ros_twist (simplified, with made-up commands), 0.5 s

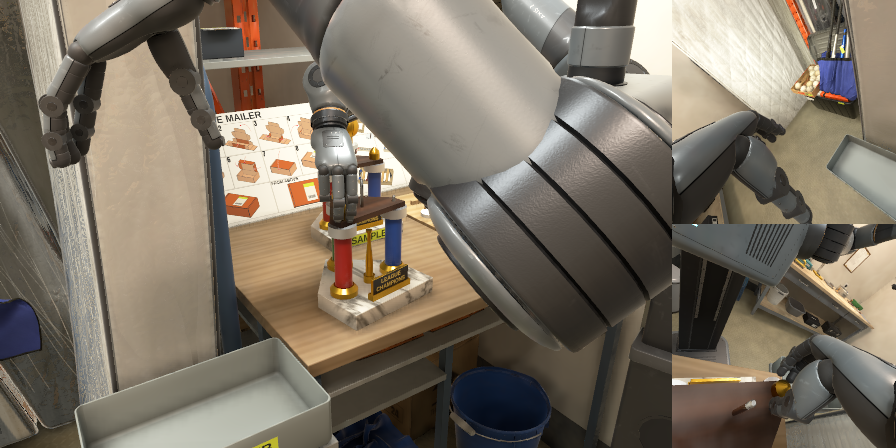R 410 39 196, 1 1 -100, -72 70 0, 31, tips 17 23 124, 26 70 125, 6 71 125, -13 40 67. L 292 440 409, 0 -1 -100, -64 -77 0, 96, tips 17 13 122, 29 -106 123, 6 -107 125, -18 -107 121. Base. Camera -139 667 509, 62 -69 -38, -75 -66 -3

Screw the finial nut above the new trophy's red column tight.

right_twist: {linear: {x: 0.004, y: -0.001, z: -0.001}, angular: {x: -0.01, y: 0.00, z: 1.43}}
right_gripper: {position: 0.031}
right_thumb: {thumb_x: 0.000, thumb_y: 0.000, thumb_z: 0.000}
right_index: {index_x: 0.000, index_y: 0.000, index_z: 0.000}
right_middle: {middle_x: 0.000, middle_y: 0.000, middle_z: 0.000}
right_ring: {ring_x: 0.000, ring_y: 0.000, ring_z: 0.000}
left_twist: {linear: {x: 0.000, y: 0.000, z: 0.000}, angular: {x: 0.00, y: 0.00, z: 0.00}}
left_gripper: {position: 0.096}
left_thumb: {thumb_x: 0.000, thumb_y: 0.000, thumb_z: 0.000}
left_index: {index_x: 0.000, index_y: 0.000, index_z: 0.000}
left_middle: {middle_x: 0.000, middle_y: 0.000, middle_z: 0.000}
left_ring: {ring_x: 0.000, ring_y: 0.000, ring_z: 0.000}
cmd_vel: {linear: {x: 0.000, y: 0.000}, angular: {z: 0.000}}
